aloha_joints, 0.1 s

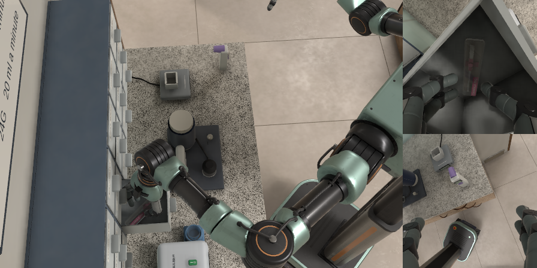R joints 48 14 70 37 -109 71, 652 -251 1207, 16 40 -90, 43 -85 -30, 126, tips 0 -75 146, 12 74 147, -12 74 147. L joints 0 101 94 82 -88 5, 431 633 1318, 4 31 -95, -100 1 -4, 32, tips 0 25 145, 12 -25 146, -12 -24 145. Torso joints 934. Camera 70 791 2542, 28 -31 -91, -75 -66 -1
[-0.004, 1.757, 1.647, 1.439, -1.533, 0.084, 0.25, 0.000, 0.025, 0.145, 0.012, -0.025, 0.146, -0.012, -0.024, 0.145, 0.834, 0.242, 1.220, 0.640, -1.894, 1.240, 1.00, 0.000, -0.075, 0.146, 0.012, 0.074, 0.147, -0.012, 0.074, 0.147, 0.934]

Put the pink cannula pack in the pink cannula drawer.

[0.048, 1.811, 1.684, 1.469, -1.583, 0.094, 0.26, 0.000, 0.026, 0.145, 0.012, -0.025, 0.146, -0.012, -0.024, 0.146, 0.834, 0.243, 1.219, 0.641, -1.893, 1.240, 1.00, 0.000, -0.075, 0.146, 0.012, 0.074, 0.147, -0.012, 0.074, 0.147, 0.934]
